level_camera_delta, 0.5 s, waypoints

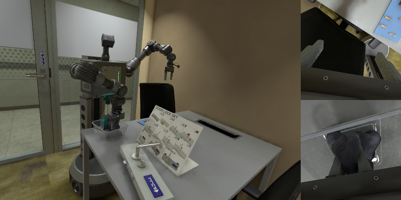R -200 497 997, -9 99 9, -70 0 -72, 22. L 197 182 1542, 0 100 0, -57 0 -82, 110. Base. Camera 1313, 3 26 97, 99 -10 0

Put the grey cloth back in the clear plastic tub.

R500510500500500500540 L500500500 B500500500
